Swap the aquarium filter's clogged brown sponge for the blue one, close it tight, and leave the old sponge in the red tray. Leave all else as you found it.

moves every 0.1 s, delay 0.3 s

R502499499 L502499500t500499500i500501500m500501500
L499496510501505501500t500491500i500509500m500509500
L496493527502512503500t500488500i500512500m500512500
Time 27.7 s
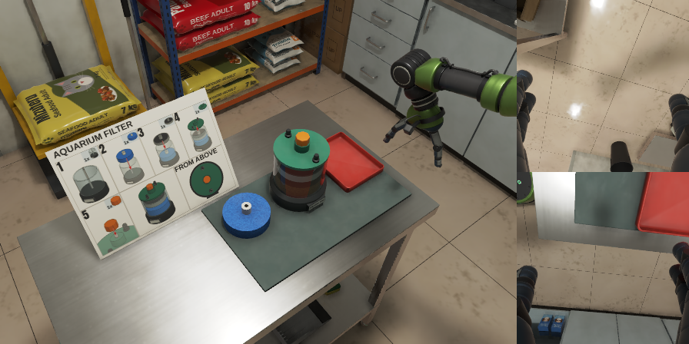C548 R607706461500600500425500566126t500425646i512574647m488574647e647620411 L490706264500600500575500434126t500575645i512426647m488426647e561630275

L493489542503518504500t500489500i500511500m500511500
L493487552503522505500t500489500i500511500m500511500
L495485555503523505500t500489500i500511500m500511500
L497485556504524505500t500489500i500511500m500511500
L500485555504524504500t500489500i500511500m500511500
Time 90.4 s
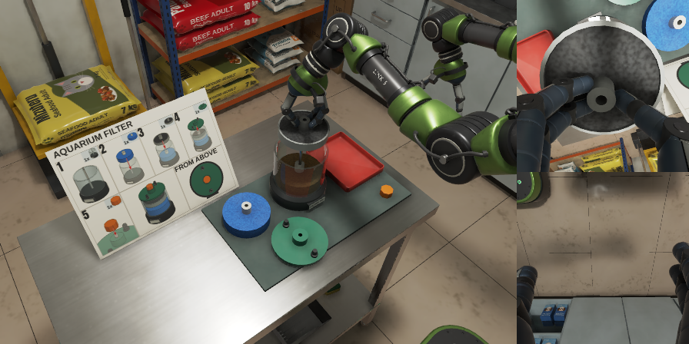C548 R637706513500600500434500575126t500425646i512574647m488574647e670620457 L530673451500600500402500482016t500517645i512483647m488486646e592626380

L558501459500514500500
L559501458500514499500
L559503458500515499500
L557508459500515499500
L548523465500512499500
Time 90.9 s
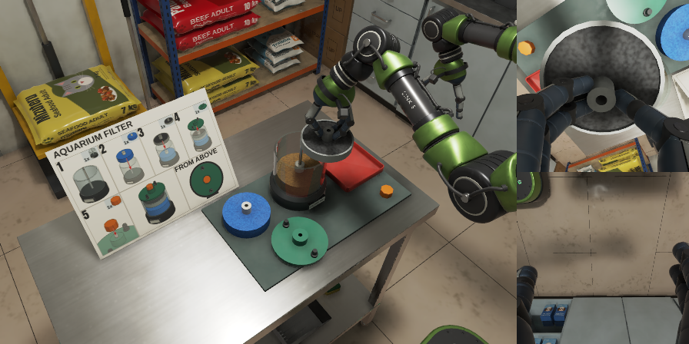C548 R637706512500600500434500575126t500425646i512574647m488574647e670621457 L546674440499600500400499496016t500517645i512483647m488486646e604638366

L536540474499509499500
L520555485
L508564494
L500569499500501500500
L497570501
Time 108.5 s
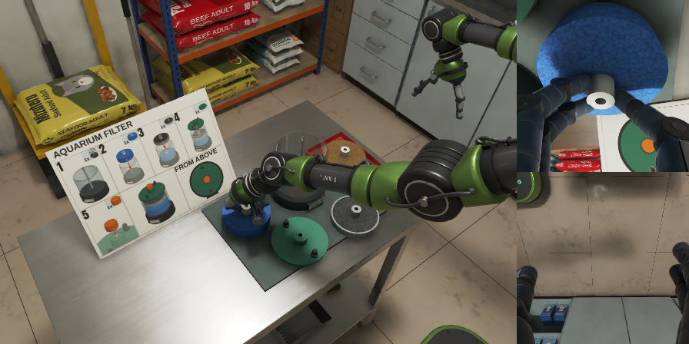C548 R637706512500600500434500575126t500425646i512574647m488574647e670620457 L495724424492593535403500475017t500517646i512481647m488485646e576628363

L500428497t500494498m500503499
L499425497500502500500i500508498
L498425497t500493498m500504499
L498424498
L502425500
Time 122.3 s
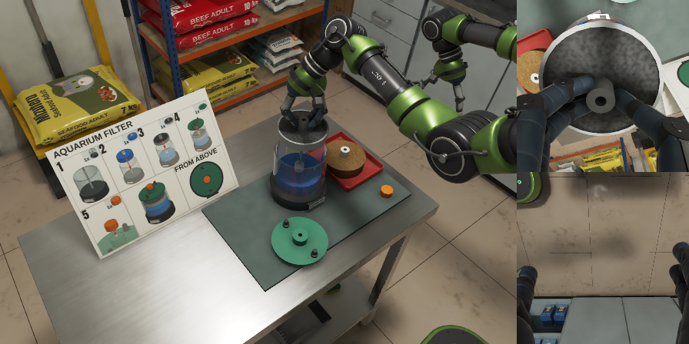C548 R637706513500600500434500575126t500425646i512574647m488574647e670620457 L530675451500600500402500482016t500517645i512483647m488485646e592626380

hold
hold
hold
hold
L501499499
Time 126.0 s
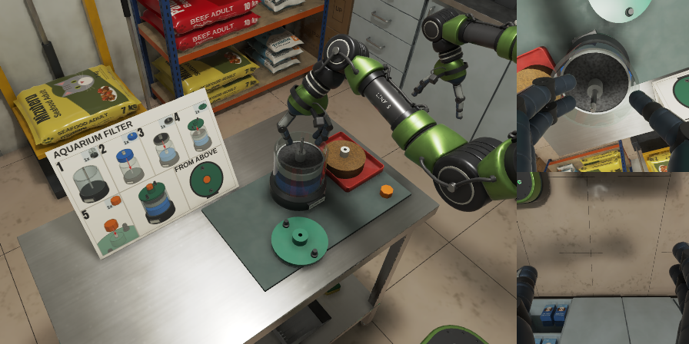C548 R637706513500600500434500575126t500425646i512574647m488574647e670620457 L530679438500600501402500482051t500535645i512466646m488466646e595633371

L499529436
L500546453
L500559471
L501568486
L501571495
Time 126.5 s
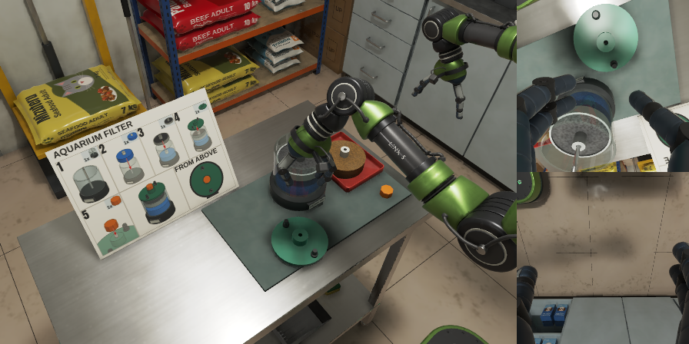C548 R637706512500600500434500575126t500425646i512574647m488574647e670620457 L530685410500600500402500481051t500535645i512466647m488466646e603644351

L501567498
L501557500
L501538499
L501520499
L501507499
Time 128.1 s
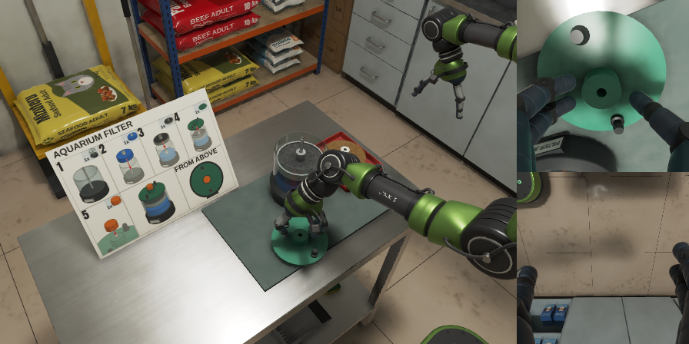C548 R637706512500600500434500575126t500425646i512574647m488574647e670620457 L530727405500600500402500481051t500535645i512466647m488466646e604645348

hold
Lt500496500i500504500m500504500
Lt500488500i500512500m500512500
Lt500488500i500512500
Lt500489500i500512500m500512500
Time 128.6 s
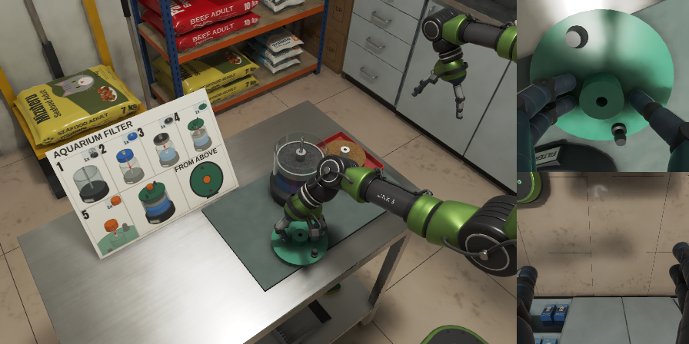C548 R637706512500600500434500575126t500425646i512574647m488574647e670620457 L530730405500600500402500481051t500535645i512466647m488466646e603645349

Lt500498499i500501499m500501499
Lt500496498i500503498m500502499
Lt500493497i500505498m500503498
Lm500504499
Lt500492498i500507499m500506499
L501497499
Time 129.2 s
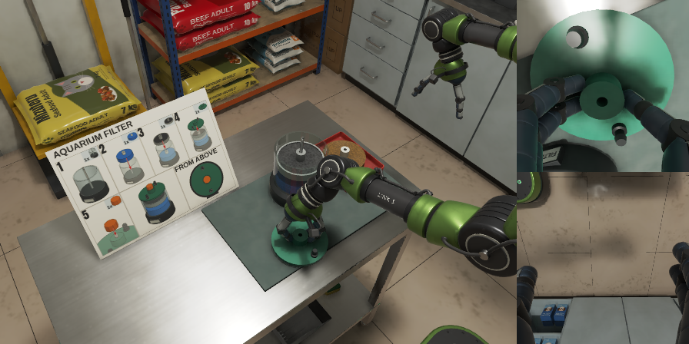C548 R637706512500600500434500575126t500425646i512574647m488574647e670620457 L530730405500600500402500481033t500525645i512475647m488475646e603645349

L501494499
L501482499i500507498
L500469499m500506498
L500454498
L500443497
L501435496
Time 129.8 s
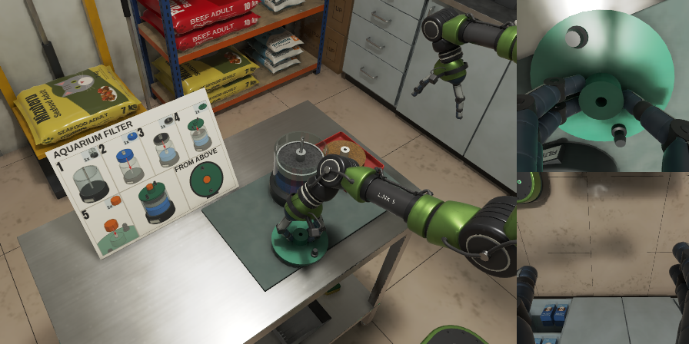C548 R637706512500600500434500575126t500425646i512574647m488574647e670620457 L530729405500600500402500481031t500524645i512475647m488476647e604645349

L501431495
L501431495
L501431495
L500431496
L501432499
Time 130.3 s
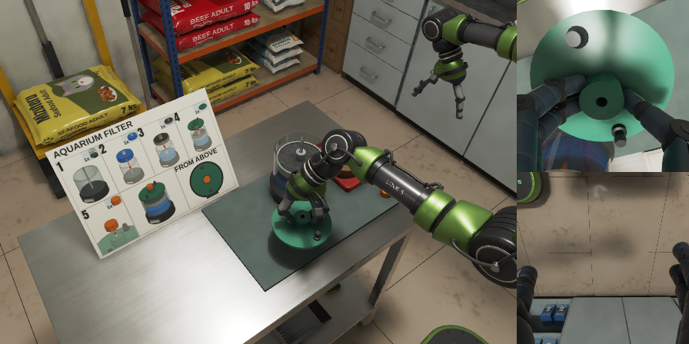C548 R637706512500600500434500575126t500425646i512574647m488574647e670620457 L530707405500600500402500481031t500524645i512476647m488476646e607647345

L501440513
L501451529500501499500
L501469547
L502485558
L502496565
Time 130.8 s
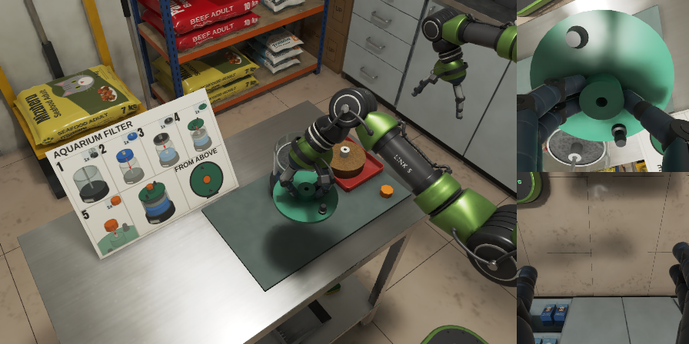C548 R637706512500600500434500575126t500425646i512574647m488574647e670620457 L530681404500600500402500480031t500524645i512476647m488476646e605646346

L503500567
L503501567
L503502565500501501500
L503501560
L503501551
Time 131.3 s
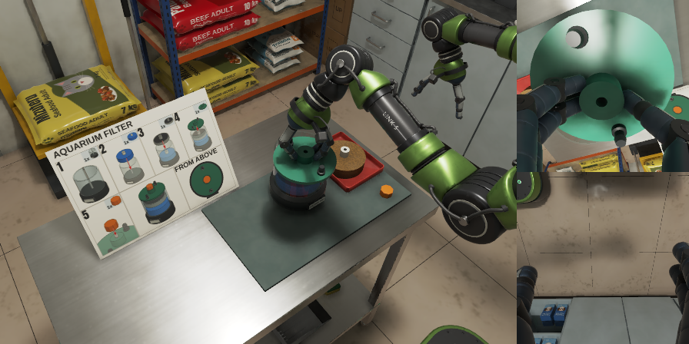C548 R637706513500600500434500575126t500425646i512574647m488574647e670620457 L530674427501600500402501481031t500524645i512476647m488476646e597638362

L502500534
L501499517501500500500
hold
hold
hold
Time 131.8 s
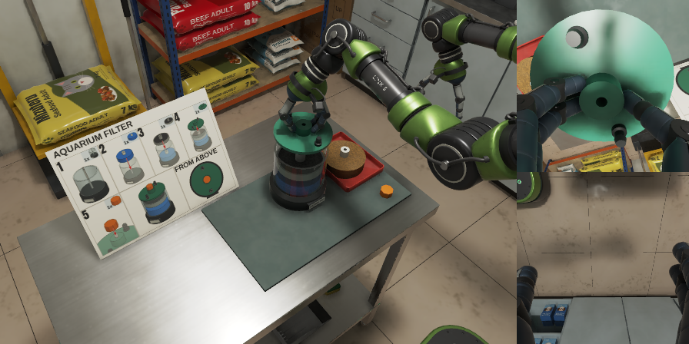C548 R637706513500600500434500575126t500425646i512574647m488574647e670621457 L530675450500600499402500482031t500524645i512476647m488476646e592627379

hold
L501504498
L502508498
L502509497
L501508498
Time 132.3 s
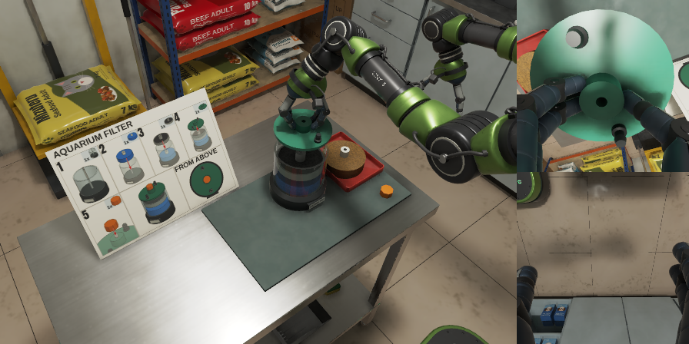C548 R637706512500600500434500575126t500425646i512574647m488574647e670621457 L530675451500600500402500482031t500524645i512476647m488476646e592626380

L501507498
L500507498
L501505498
hold
hold
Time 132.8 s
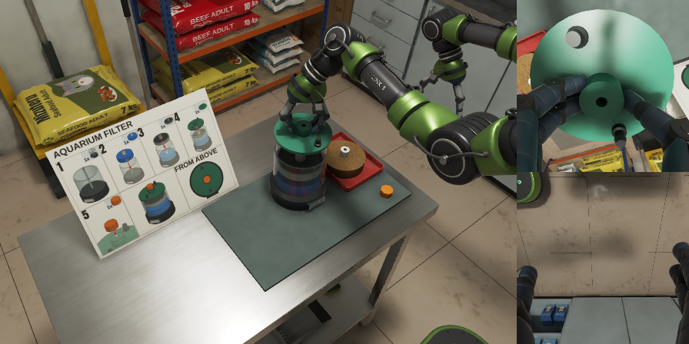C548 R637706513500600500434500575126t500425646i512574647m488574647e670621457 L530679451500600500402500482031t500524645i512476647m488476646e592626380

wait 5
L500498498
hold
hold
L501512498
L501525498
L501531498
L500528499
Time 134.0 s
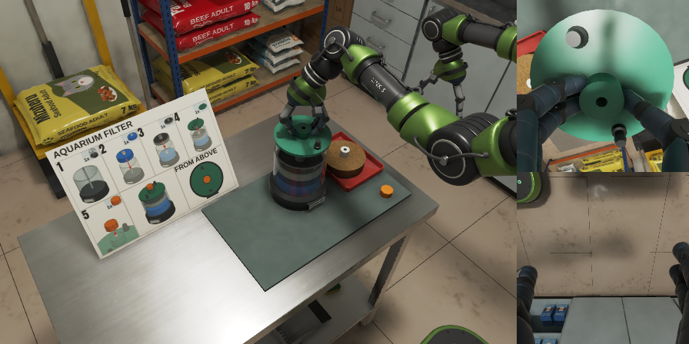C548 R637706512500600500434500575126t500425646i512574647m488574647e670620457 L530680451500600500402500482031t500524645i512476647m488476646e592626379

L500518499
hold
L501502498
hold
hold
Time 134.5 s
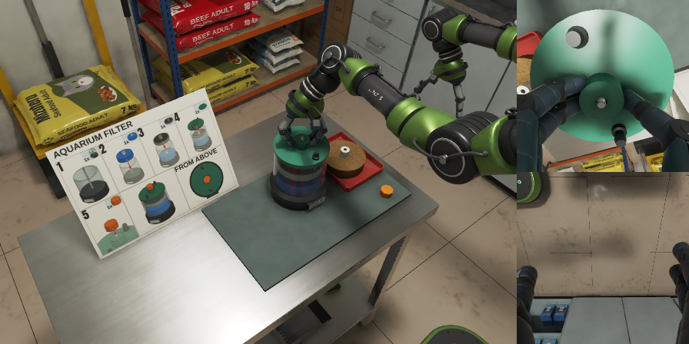C548 R637706513500600500434500575126t500425646i512574647m488574647e670620457 L530690451500600499402500482031t500524645i512476647m488476646e592626380

hold
Lt500494499i500505499m500504499
L500499499500499500500t500498500i500502500m500502500
L500498499t500501500i500499500m500499500
L501494499t500502500i500498500m500498500
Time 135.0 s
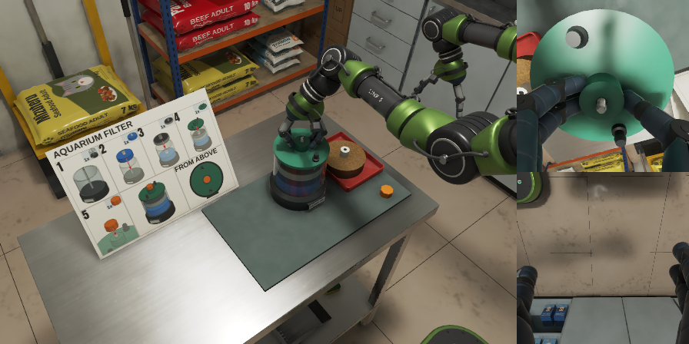C548 R637706512500600500434500575126t500425646i512574647m488574647e670621457 L530691451500600500402500482031t500524645i512476647m488476646e592626380

L501479498t500503500i500497500m500497500
L504464498500501500500t500504500i500496500m500496500
L519460497500502500500t500505500i500496500m500496500
L538467495500504500500m500497500
L556480494500505500500m500498500
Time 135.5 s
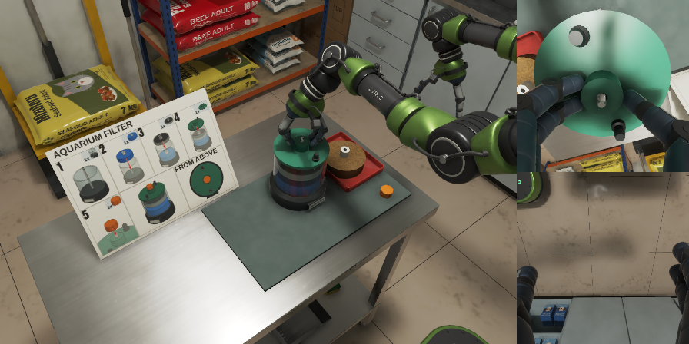C548 R637706512500600500434500575126t500425646i512574647m488574647e670620457 L530688451500600500402500481037t500527646i512473647m488473646e592626380

L567491493500506500500
L572499493500506500500
L574502493500506499500
L575503493500506499500
L575503493500506499500
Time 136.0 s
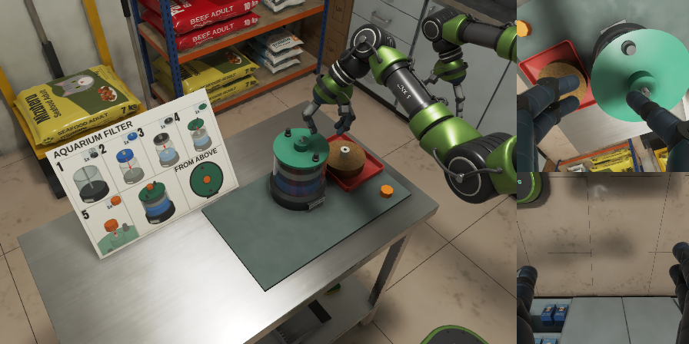C548 R637706512500600500434500575126t500425646i512574647m488574647e670620457 L547678450499600500401499487045t500532646i512470647m488470647e601633375

L574505493499507499500
L572510493499507500500
L564524493500506500500
L552540494500504499500
L534555496500503499500
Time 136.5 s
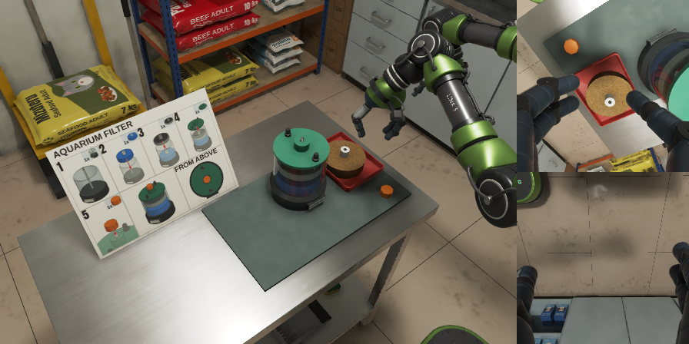C548 R637706512500600500434500575126t500425646i512574647m488574647e670620457 L577680449500600500400500496045t500532646i512469647m488470647e614640367

L518565497
L506571498
L501572498
L499567498
L499557498
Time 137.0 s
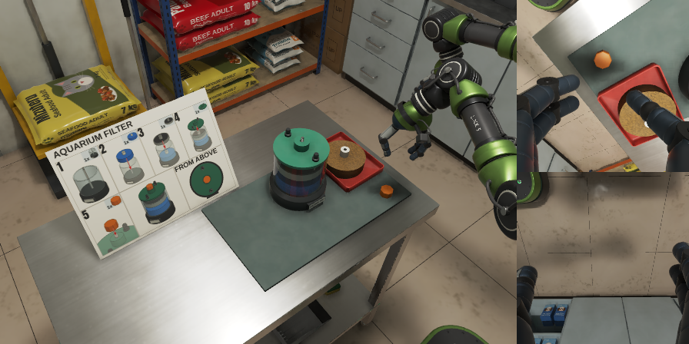C548 R637706512500600500434500575126t500425646i512574647m488574647e670620457 L594698448500600499400500501045t500532646i512469647m488470647e621643362

L499538498
L500520497
L500507498
hold
hold
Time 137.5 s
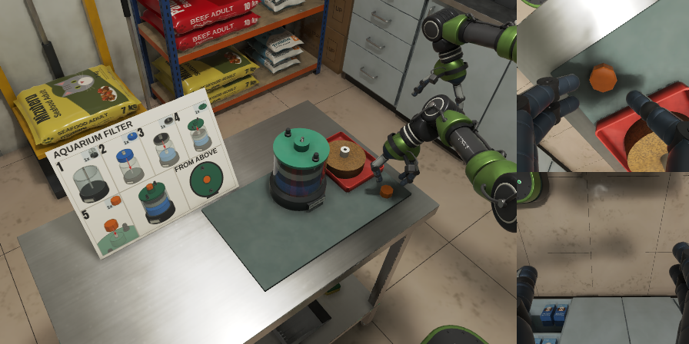C548 R637706513500600500434500575126t500425646i512574647m488574647e670620457 L594722448500600499400500501045t500532646i512469647m488470647e621642365

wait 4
L499500499
hold
hold
L500499499
hold
hold
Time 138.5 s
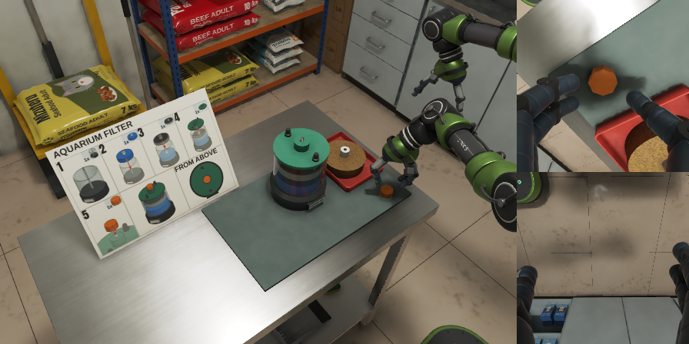C548 R637706512500600500434500575126t500425646i512574647m488574647e670620457 L593723448500600500400500501045t500532646i512469647m488470647e620642365

L500512500
L500524501
L499531501
L500529500
L500519499
L500510498
hold
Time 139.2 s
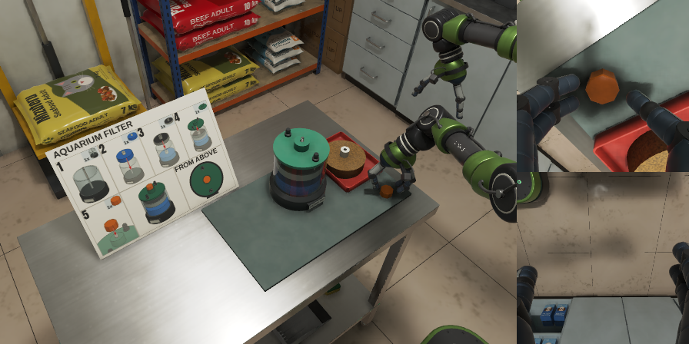C548 R637706512500600500434500575126t500425646i512574647m488574647e670620457 L593730448500600500400500501045t500532646i512469647m488470647e620640368

hold
hold
hold
Lt500496500i500505500m500504500
Lt500488500i500513500m500512500
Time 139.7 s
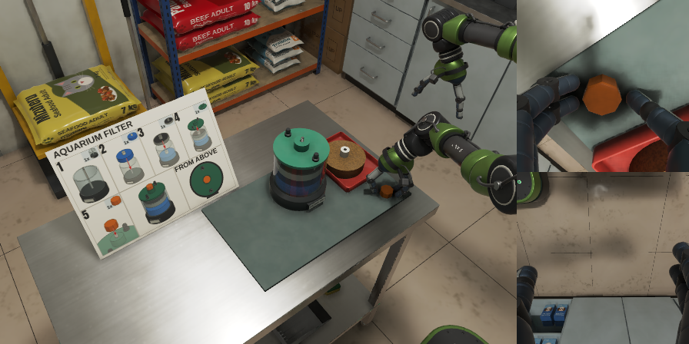C548 R637706512500600500434500575126t500425646i512574647m488574647e670620457 L593734448500600500400500501045t500532646i512469647m488470647e620638371

Lt500488500m500512500
Li500504500m500508500
Lt500497498i500503498m500501499
Lt500493497i500507497m500503498
hold
Lt500493498i500508498m500505499
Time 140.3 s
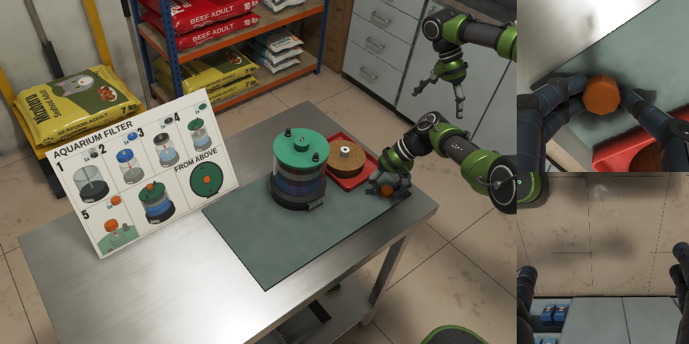C548 R637706513500600500434500575126t500425646i512574647m488574647e670620457 L593734448500600500400500501028t500523646i512478648m488479647e620638371

hold
L500498499
L500494499m500504499
L500482499
L501468498500499500500
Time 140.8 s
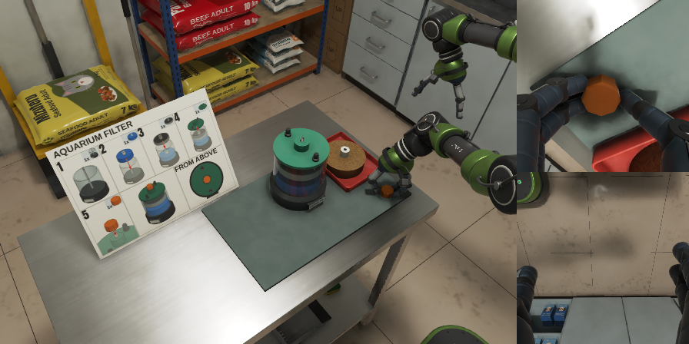C548 R637706513500600500434500575126t500425646i512574647m488574647e670620457 L593734448500600500400500501027t500522645i512478647m488479646e620638371

L502451499500495500500
L503439498500491500500
L504432498500488500500t500491497i500509497m500505498
L504429498500487500500t500490497i500510497m500506498
L504427498500486500500
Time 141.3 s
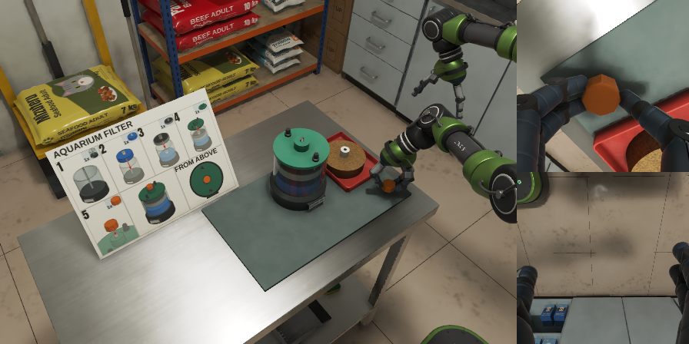C548 R637706513500600500434500575126t500425646i512574647m488574647e670620457 L593726448500600500400500500027t500522645i512478647m488479646e620640367

L504427499499486500500m500506498
L500427499499485500500
L494431499499485500500
L477445500500482499500
L460464501499479499500
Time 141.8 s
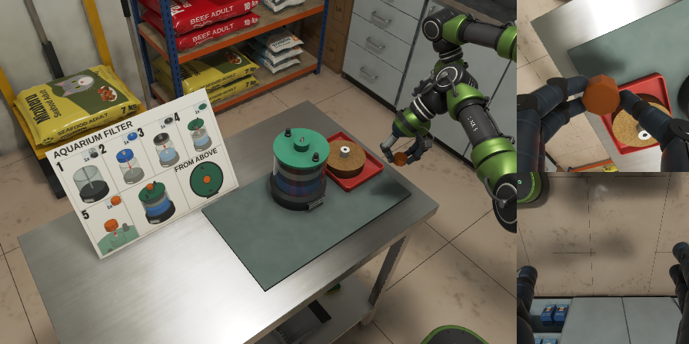C548 R637706512500600500434500575126t500425646i512574647m488574647e670620457 L595698448500600501402500482026t500522645i512478646m488479646e621642365

L444481502499478500500
L434493502499478500500t500493498i500508498m500504499
L429499503500478500500
L428501502500478500500
L428501502500478501500
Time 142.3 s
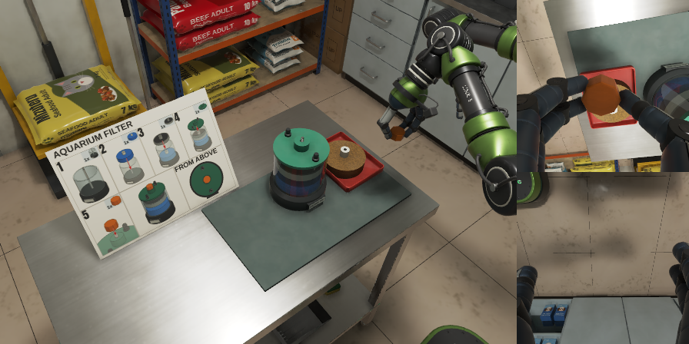C548 R637706512500600500434500575126t500425646i512574647m488574647e670620457 L585678449500600500409500458026t500522645i512478646m488479646e616638372

L428502502500478501500t500492498i500509498m500505499
L428502502500478501500t500491497i500510497m500506498
L428502502501478501500t500490497
L434501502501480501500
L443501501501483500500
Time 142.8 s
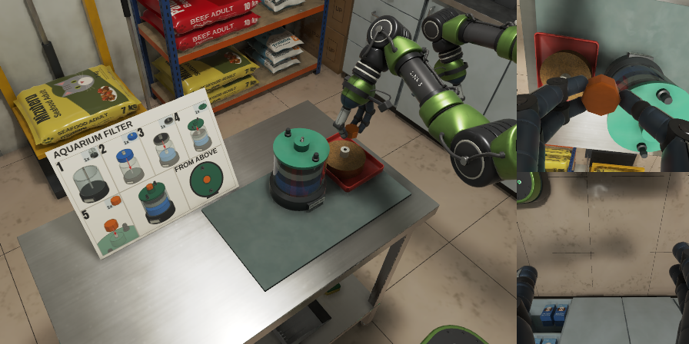C548 R637706513500600500434500575126t500425646i512574647m488574647e670620457 L557679450500600499426500433027t500522645i512478647m488479646e602628382

L462499499500488500500
hold
L494498497
Lt500494498i500508498m500504499
hold
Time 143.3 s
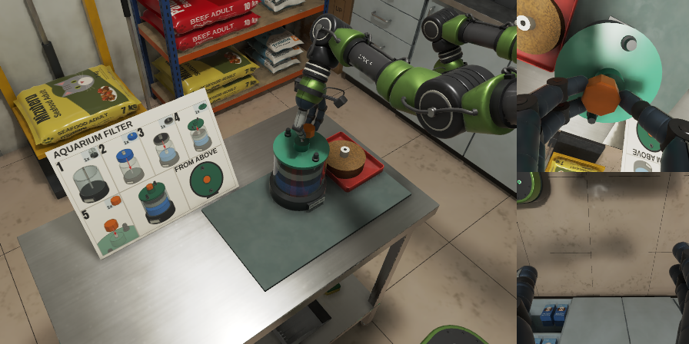C548 R637706513500600500434500575126t500425646i512574647m488574647e670621457 L532680451501600500445500416026t500522645i512478647m488479646e585609392

hold
L501501497
L501503496
L501505496
L501505496
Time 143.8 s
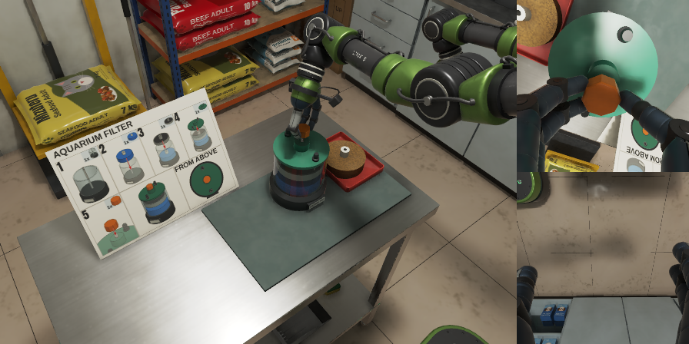C548 R637706512500600500434500575126t500425646i512574647m488574647e670621457 L530680451500600499448500415027t500523645i512478647m488479646e583607394

L502506497
L502506497
L502505497
hold
Lt500491498i500508498m500505499
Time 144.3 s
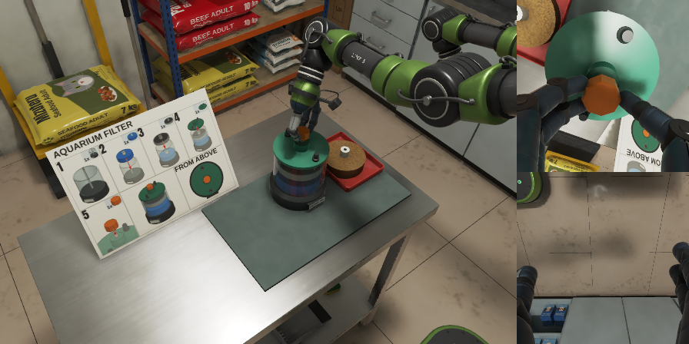C548 R637706512500600500434500575126t500425646i512574647m488574647e670621457 L530682451500600499448500415027t500523645i512478647m488479646e583606394

Lt500490498i500509498
Lt500490497i500510497m500506498
hold
L502501497
L502497497
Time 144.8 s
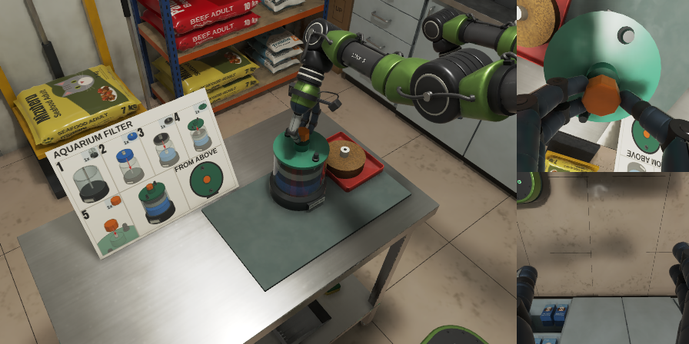C548 R637706512500600500434500575126t500425646i512574647m488574647e670620457 L530683451500600500448500415026t500522645i512478646m488480646e583605394

L502494497
L501493497
L501494497t500493498i500507498m500503499
hold
Lt500493499
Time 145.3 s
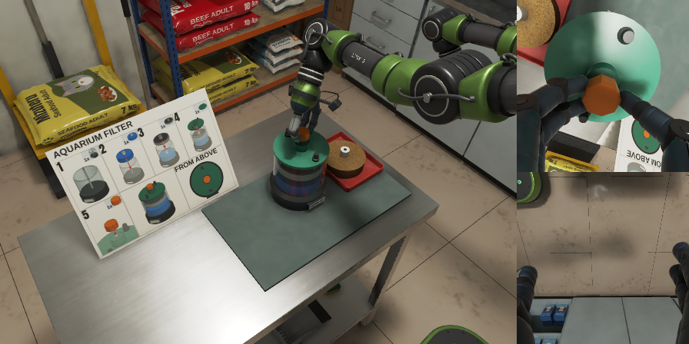C548 R637706513500600500434500575126t500425646i512574647m488574647e670620457 L530683451500600499448500415026t500522645i512478646m488480646e583606394

hold
hold
hold
hold
L502498497
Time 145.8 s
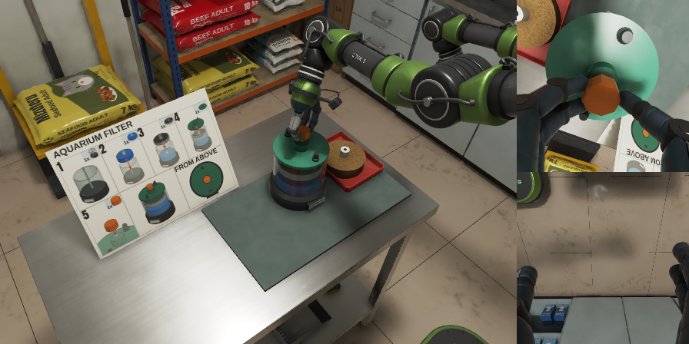C548 R637706512500600500434500575126t500425646i512574647m488574647e670621457 L530682451500600499447500415027t500523645i512478646m488479646e584607393

L502498496
L502498496
hold
hold
hold
L501501497
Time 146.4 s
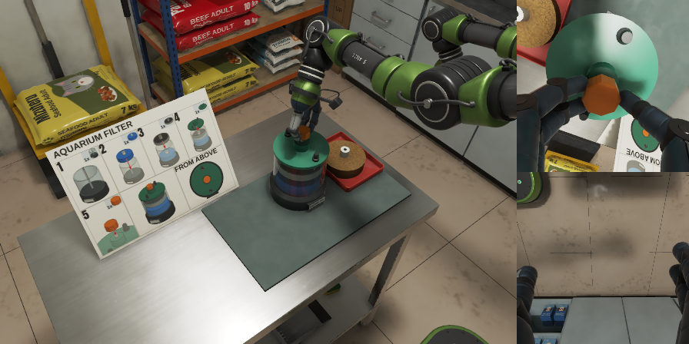C548 R637706513500600500434500575126t500425646i512574647m488574647e670621457 L530681451500600500448500415027t500523645i512478646m488479646e584608393

L501502498
L501505498
L501506498
hold
L501502497
L501500497
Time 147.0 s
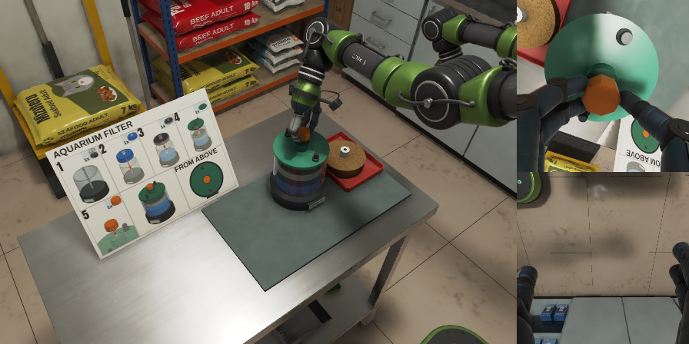C548 R637706513500600500434500575126t500425646i512574647m488574647e670621457 L530683451500600499447500415027t500523645i512478646m488479646e584607393

hold
hold
L501501497
L501503497501501500500
L501503498501508500500
L501501498501518500500
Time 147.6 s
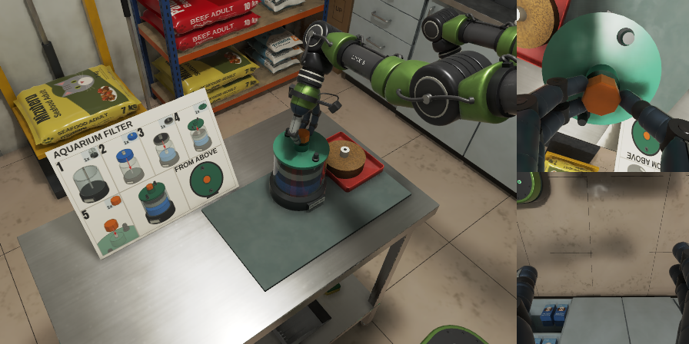C548 R637706512500600500434500575126t500425646i512574647m488574647e670621457 L530684451500600499447500415027t500523645i512478646m488479646e583606394

L501500499500537500500
L501500499500554500500t500492497i500508498
L501500499500567501500t500491497i500509498m500505500
L501500498501573501500t500489496i500510497m500505499
L501499498501575501500
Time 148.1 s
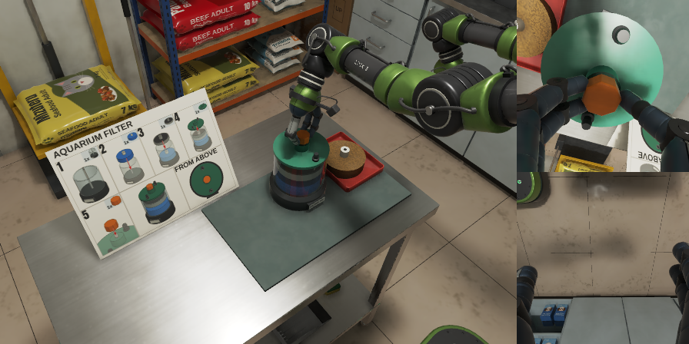C548 R637706512500600500434500575126t500425646i512574647m488574647e670620457 L530685451501600500434501425027t500523645i512478646m488480646e586612391

L500500498501576501500
L500500498501576502500
L500499499501572502500
L500499499502553502500
hold
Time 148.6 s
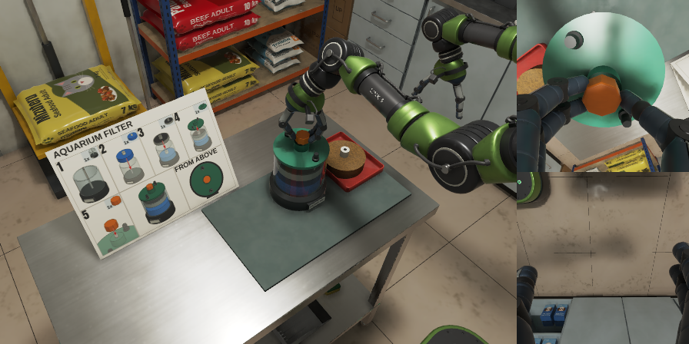C548 R637706512500600500434500575126t500425646i512574647m488574647e670620457 L530685451502600499401502511026t500522645i512479646m488480646e593629376

hold
Lt500492498i500509498m500504499
Lt500493498i500508498m500503499
Lt500492498i500509498m500504499
Lt500493498i500507498m500504499
